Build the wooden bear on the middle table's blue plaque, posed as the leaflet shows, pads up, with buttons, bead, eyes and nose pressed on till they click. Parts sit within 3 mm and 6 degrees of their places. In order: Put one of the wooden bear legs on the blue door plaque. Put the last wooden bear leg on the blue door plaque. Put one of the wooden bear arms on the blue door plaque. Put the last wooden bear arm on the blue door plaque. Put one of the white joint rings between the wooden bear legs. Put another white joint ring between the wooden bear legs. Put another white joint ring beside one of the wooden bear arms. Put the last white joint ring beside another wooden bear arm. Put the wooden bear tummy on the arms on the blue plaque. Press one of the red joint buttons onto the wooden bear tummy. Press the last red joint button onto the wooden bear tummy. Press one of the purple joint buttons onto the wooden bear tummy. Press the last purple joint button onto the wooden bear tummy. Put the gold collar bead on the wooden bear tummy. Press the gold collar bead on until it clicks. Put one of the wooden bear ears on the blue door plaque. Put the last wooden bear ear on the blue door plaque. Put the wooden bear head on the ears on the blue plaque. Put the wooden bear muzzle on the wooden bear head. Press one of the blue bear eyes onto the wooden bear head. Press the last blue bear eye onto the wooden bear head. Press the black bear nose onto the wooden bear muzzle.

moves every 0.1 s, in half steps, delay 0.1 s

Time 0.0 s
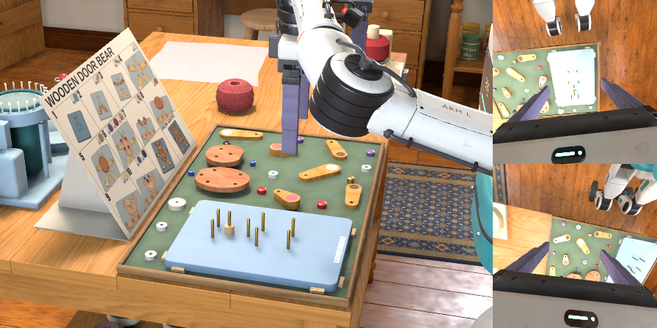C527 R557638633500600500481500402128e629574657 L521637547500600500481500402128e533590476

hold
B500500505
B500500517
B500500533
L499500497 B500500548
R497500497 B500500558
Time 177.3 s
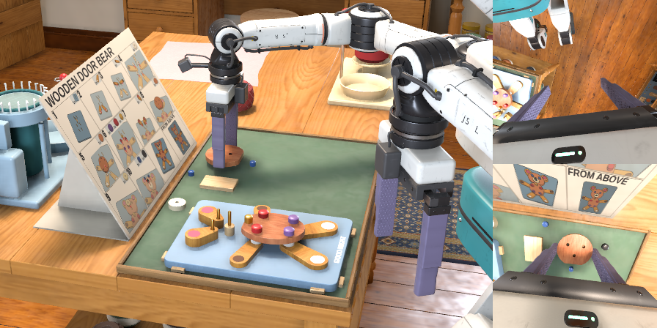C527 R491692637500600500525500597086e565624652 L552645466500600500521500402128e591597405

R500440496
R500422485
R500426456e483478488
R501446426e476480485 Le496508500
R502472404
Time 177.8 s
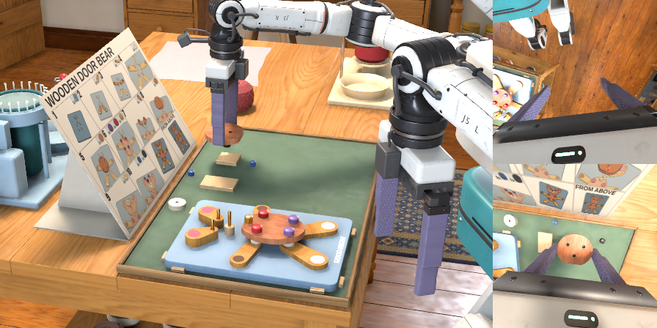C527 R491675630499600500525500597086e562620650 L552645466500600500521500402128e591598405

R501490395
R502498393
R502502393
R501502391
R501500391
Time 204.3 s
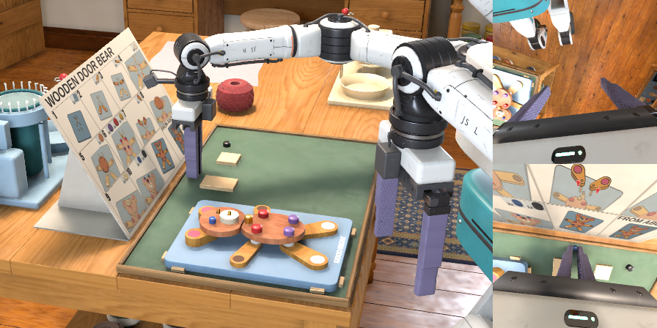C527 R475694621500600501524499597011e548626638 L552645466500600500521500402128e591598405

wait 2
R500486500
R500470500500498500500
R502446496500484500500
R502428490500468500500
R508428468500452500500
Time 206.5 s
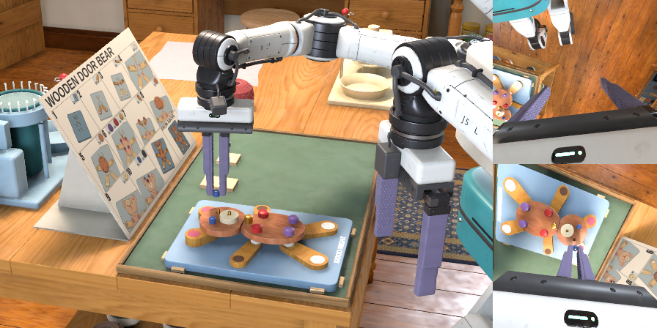C527 R489676567500600500400500502011e537620623 L552645466500600500521500402128e591598405

R500516496498490499500
hold
R500500500
hold
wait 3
R500504500
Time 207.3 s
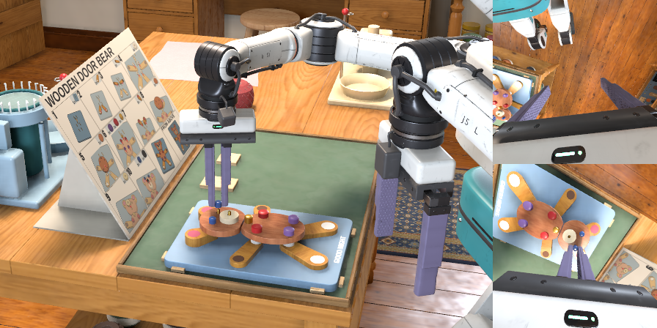C527 R489680565500600499400500493011e537622623 L552645466500600500521500402128e591598405

R500508500
R500510500
R500508500
R500508500
R500510500
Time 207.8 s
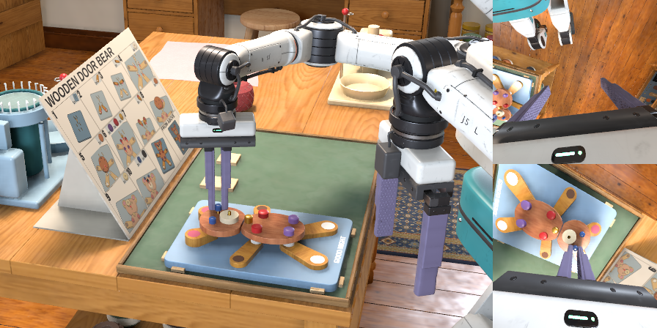C527 R489682565500600499400500493011e537622623 L552645466500600500521500402128e591598405

R500508500
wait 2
R500508500
R500512500
R500516500
R500520500
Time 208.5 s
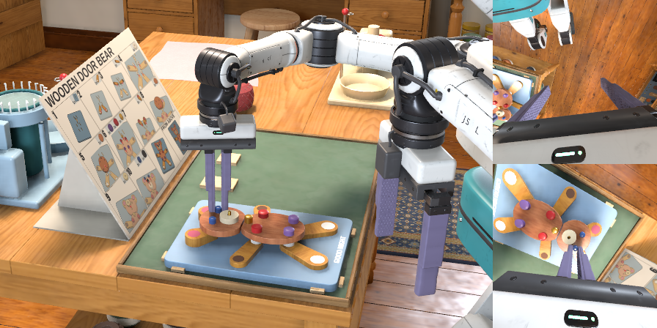C527 R489683565500600499400500493011e537623623 L552645466500600500521500402128e591598405

hold
hold
R500512500
R500508500
R500502500
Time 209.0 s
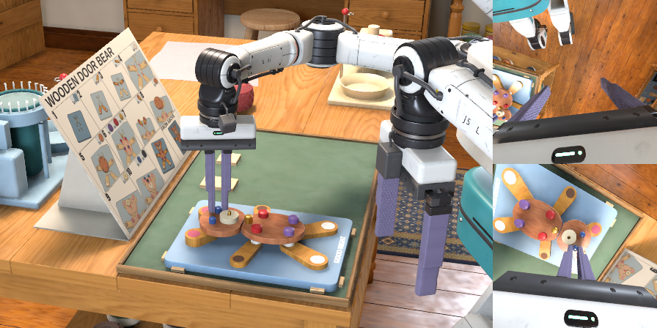C527 R489683565500600499400500493011e537623623 L552645466500600500521500402128e591598405

R500498500
R500496500
hold
hold
R500496500500500500510
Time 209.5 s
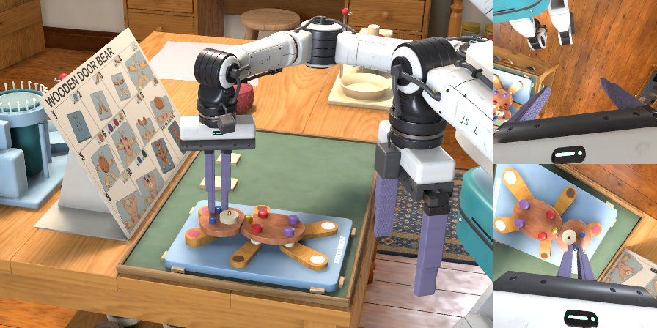C527 R489683565500600499400500493011e537623623 L552645466500600500521500402128e591598405

R500496500500500500507
hold
hold
hold
hold
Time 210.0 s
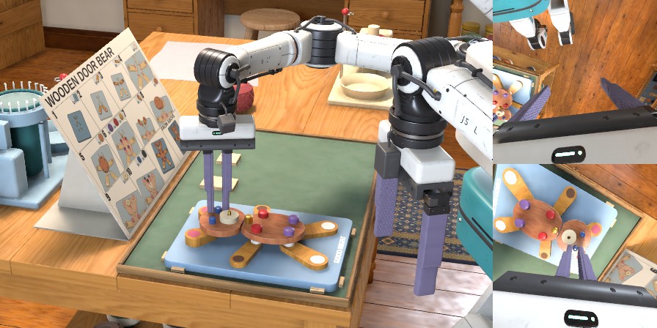C527 R489682565500600499400500493018e537623623 L552645466500600500521500402128e591598405

R500494500
R500480500
R501470507
R503468523500496500500
R500476548500492500500
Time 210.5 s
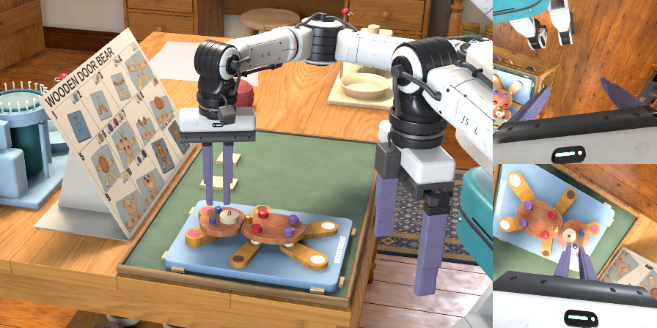C527 R489678566500600499400500493018e537621623 L552645466500600500521500402128e591598405

R499488574500490500500e531488547
R502498593500488500511e537496554
R503500605500486500500e544500557
R502502608500484500500
R502500608500482500500
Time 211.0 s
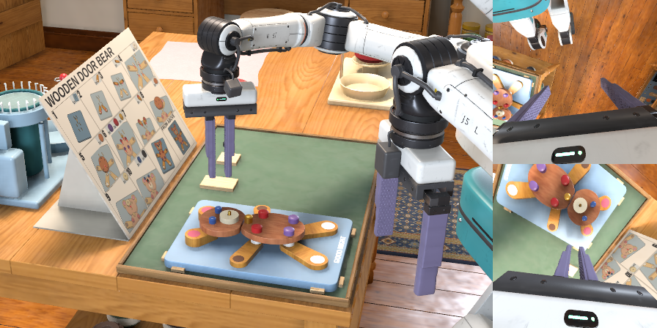C527 R490675587500600499401500483018e546619636 L552645466500600500521500402128e591598405

R502500608503482499500
R502502608503482499500
R502502606500482500500
R502500608500482500500
R502500608502482501500
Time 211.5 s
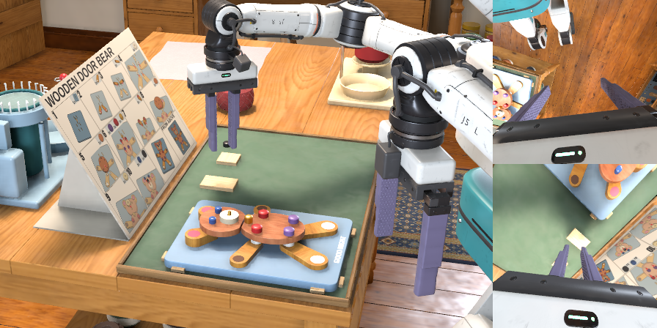C527 R490675617500600499406500466029e558621647 L552645466500600500521500402128e591598405

R502500608502482501500
R502502606502484501500
R501506606502484501500
R501524590502486501500
R502550569503488499500
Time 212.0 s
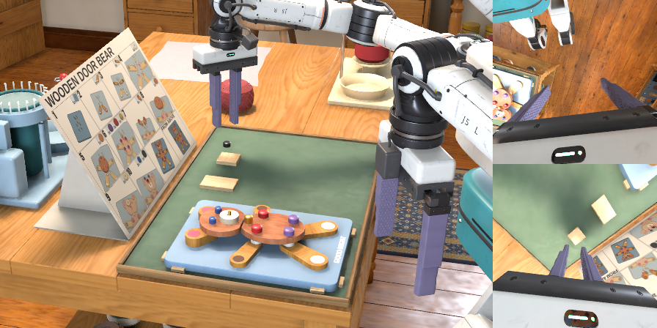C527 R491676649500600498413499450029e565622652 L552645466500600500521500402128e591598405

R501558542503490499500
R499548517502494501500
R500528504
R500510500
hold
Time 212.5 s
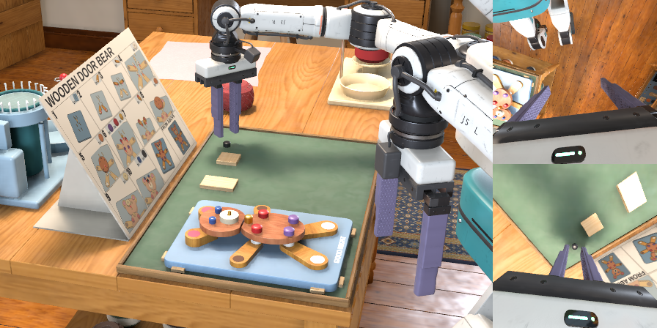C527 R491688657500600499417500445029e566624652 L552645466500600500521500402128e591598405

hold
hold
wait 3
R500508500
R500516500
R500522500
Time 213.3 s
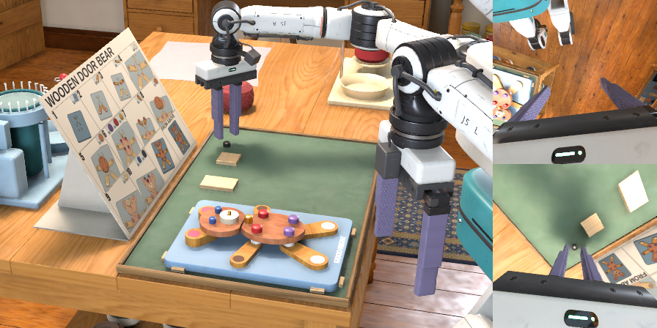C527 R491689657500600500417500445029e566624652 L552645466500600500521500402128e591598405

R500524500
R500522500
R500516500
R500508500
hold
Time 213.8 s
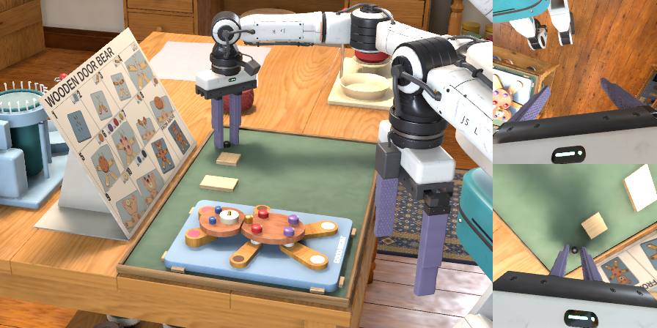C527 R491694657500600500417500445029e566625652 L552645466500600500521500402128e591598405

hold
R500500500500498500470
Re502494501
hold
hold
hold
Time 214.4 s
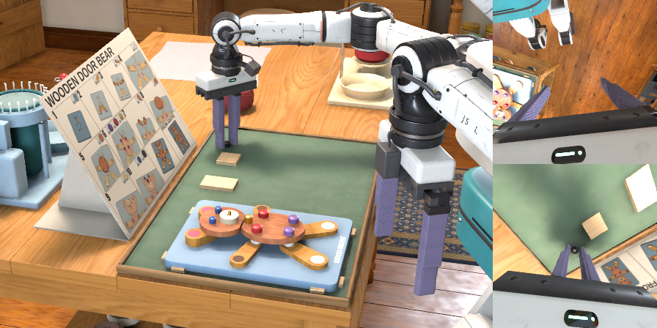C527 R491694657500600500417500444015e566625652 L552645466500600500521500402128e591598405

hold
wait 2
R500486500
R500468500
R499442497500496500500
R500422491500492500500
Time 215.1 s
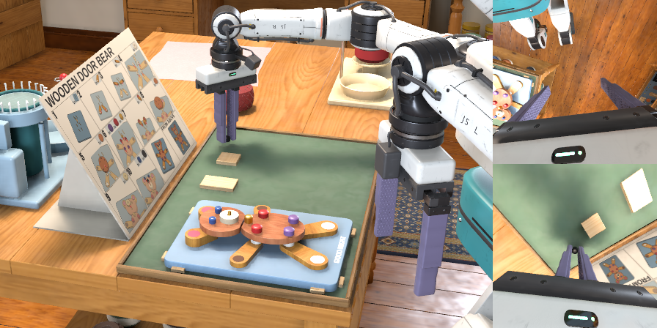C527 R491690657500600500417500444015e566624652 L552645466500600500521500402128e591598405

R502420466500488500500
R504432438501484498500
R504460414501482498500
R504486399498480499500
R504498394498480499500
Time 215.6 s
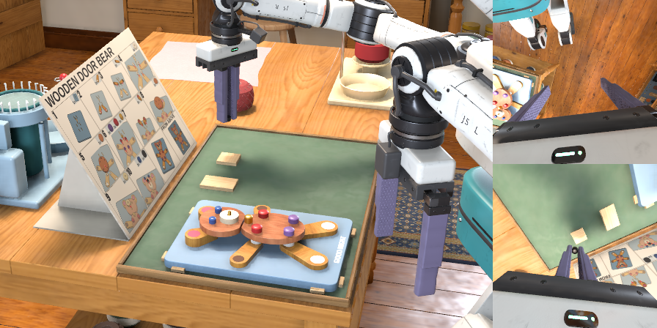C527 R492673638500600500427500431015e564621651 L552645466500600500521500402128e591598405

R504500394498478499500e476496485
R503502392498478499500e473494481
R505502392498478499500e467494476
R505500392498476499500
R504498394498476499500
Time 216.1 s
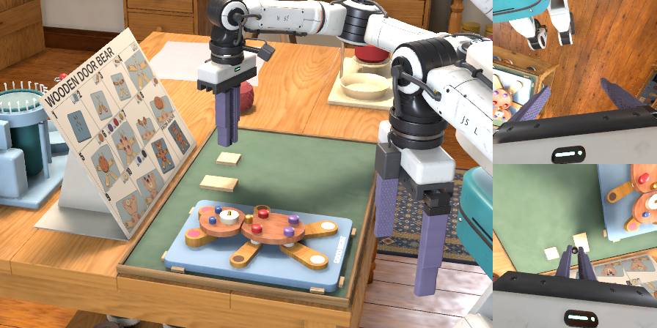C527 R493673612500600500442500419015e559620647 L552645466500600500521500402128e591598405

R504500394498478499500
R505502392498478499500
R505500392500478500500
R504500394500480500500
R504500394497480501500
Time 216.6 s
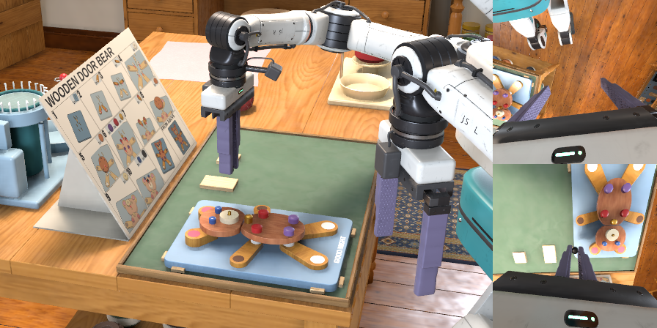C527 R494673582501600500461501408015e546620636 L552645466500600500521500402128e591598405

R502502398497482501500e459492440
R502504413500486500500
R502508433500490500500
R501520459497492501500
R501526483
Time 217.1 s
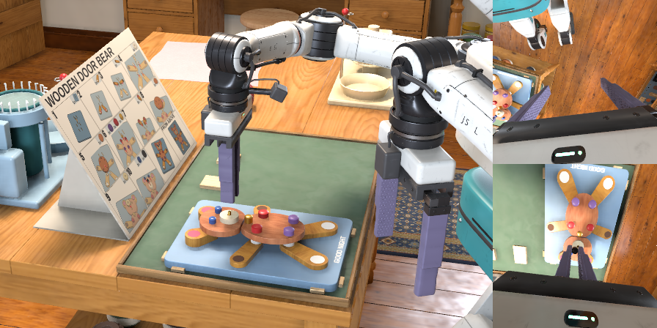C527 R495674558501600500474500403015e536619620 L552645466500600500521500402128e591598405

R500516496500498500500
hold
R500500500
hold
hold
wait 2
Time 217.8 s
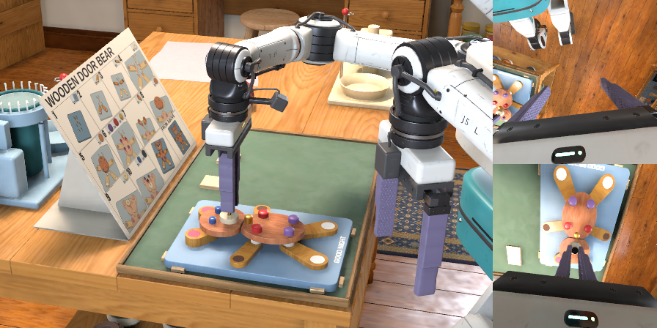C527 R495677557501600500475500403015e535620619 L552645466500600500521500402128e591598405

R500504500
R499508502
R499510502
R500508500
R500510500
R500510500
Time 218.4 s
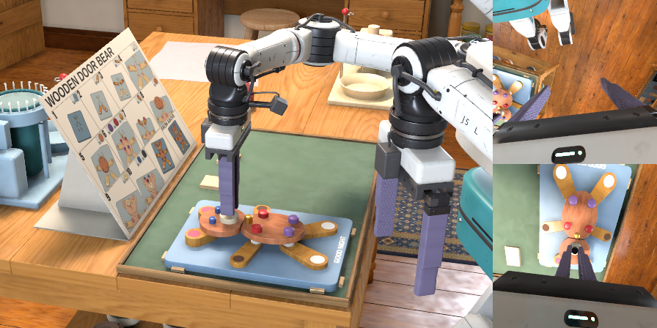C527 R494679557500600500475500403015e535621620 L552645466500600500521500402128e591598405

R500506500
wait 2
R500508500
R500512500
R500516500
R500520500
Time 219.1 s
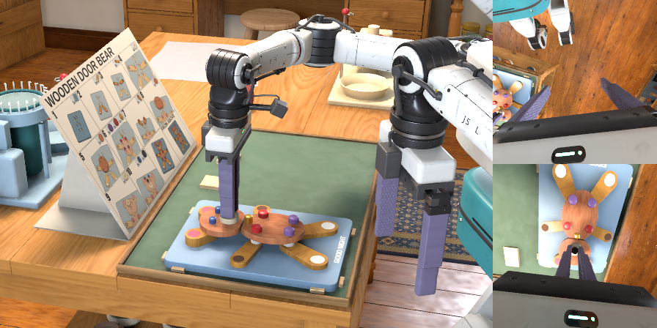C527 R494680557500600500475500403015e535621620 L552645466500600500521500402128e591598405

hold
hold
R500514500
R500508500
R500502500
R500498500
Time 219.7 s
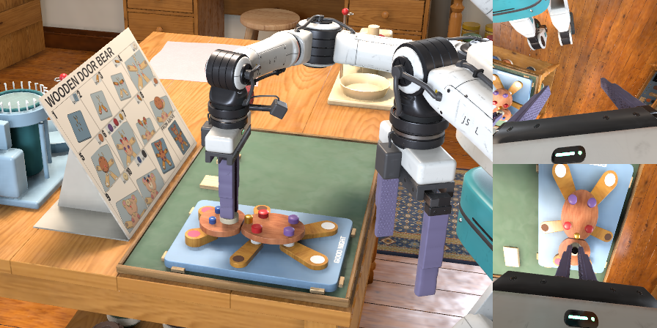C527 R494680557500600500475500403015e535622620 L552645466500600500521500402128e591598405

hold
hold
R500496500500500500510
R500496500500500500507
hold
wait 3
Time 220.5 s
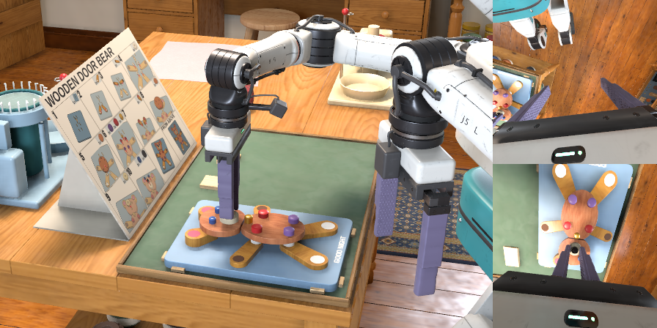C527 R494680557500600500475500403022e535621620 L552645466500600500521500402128e591598405

R500496500
R502486501
R503466499
R503444499
R512428497
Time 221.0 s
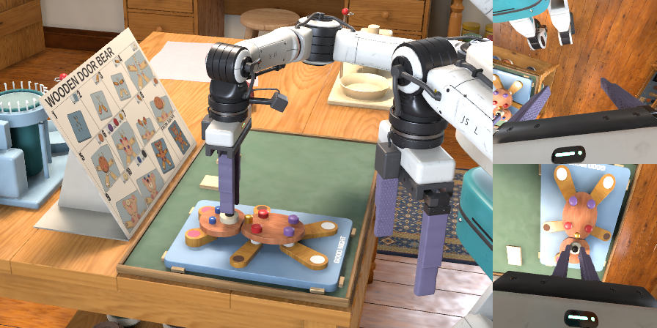C527 R495674557500600500475500403022e535618619 L552645466500600500521500402128e591598405

R527420493e504456500
R540424489500500500540e508446501
R547436488500500500540e513444506
R542452490501500498540e510460502
R527470493501500498540e506474501
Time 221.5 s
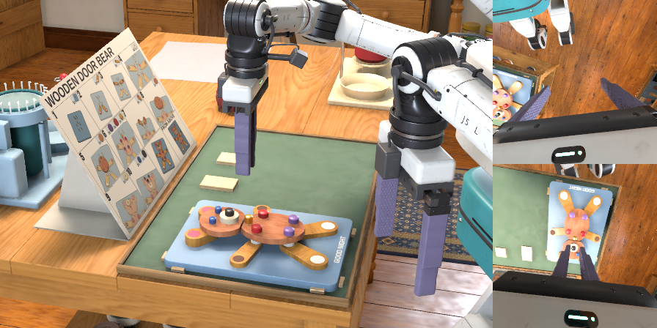C527 R503656555500600500475500403022e537607620 L552645466500600500521500402128e591598405

R515486496501500498540e504484500
R505494498498500499540
R500498500498500499540
R499500502500500500540
R500502500500500500525
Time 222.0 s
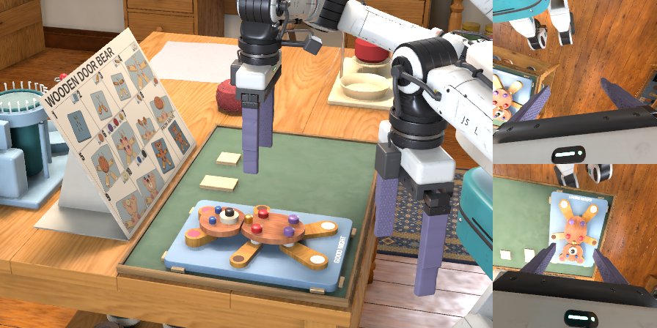C527 R507651554500600499475499403102e538603620 L552645466500600500521500402128e591598405

hold
hold
hold
hold
hold
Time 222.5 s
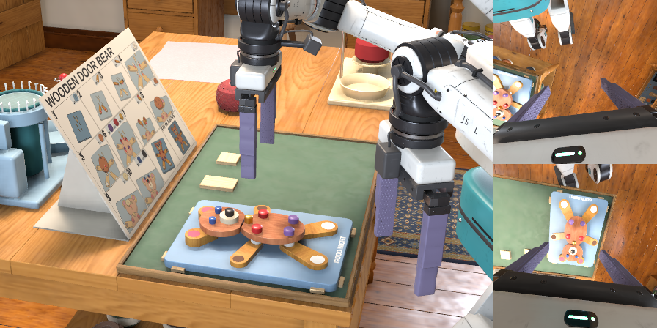C527 R507652554500600499475499403127e538604620 L552645466500600500521500402128e591598405

hold
hold
hold
hold
hold
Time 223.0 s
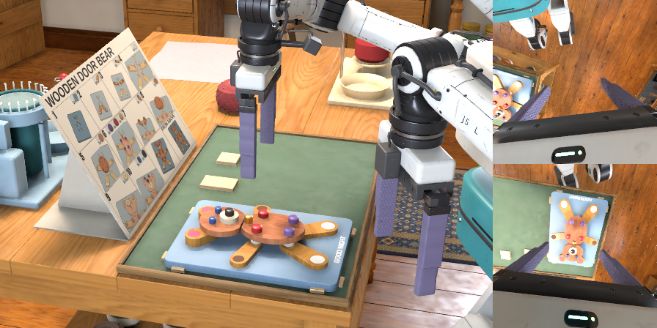C527 R507652554500600499475499403127e538604620 L552645466500600500521500402128e591598405

done
